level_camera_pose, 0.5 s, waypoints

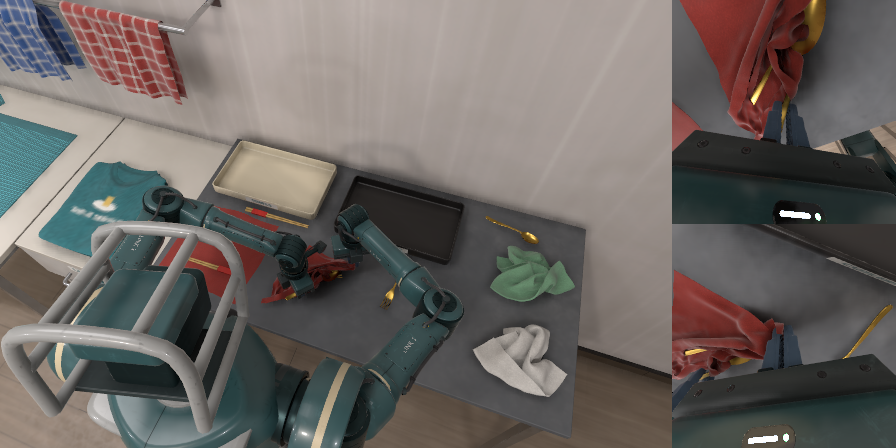R 20 1083 595, 1 100 0, 99 -1 17, 3. L -127 1089 516, 0 100 0, 48 0 -87, 8. Base. Camera 1122, -2 83 56, 100 3 0
R505771399501600500599499517003 L468772379500600500548500413008 B500500500

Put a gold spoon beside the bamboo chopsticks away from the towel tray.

R504768398501600500594499534005 L467772378501600500548500413004
